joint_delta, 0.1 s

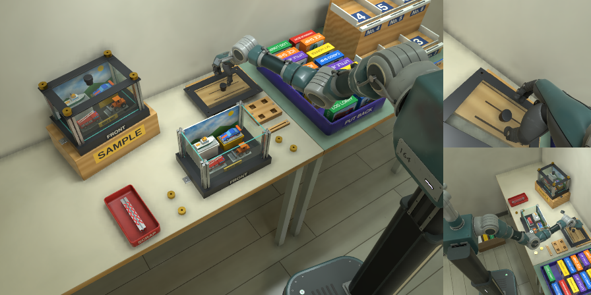R joints -6 39 57 55 16 -51 17, 222 -787 90, 2 0 -100, 23 -97 1, 57, tips 15 11 124, 24 83 125, 6 83 126, -10 41 66, -22 39 59. Torso joints 849. Base. Camera 639 327 1130, -22 -59 -78, -94 34 0

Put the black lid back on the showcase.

R501499498493502508496499t500502500i500498500m500498500r500501499l501500499 B500500500
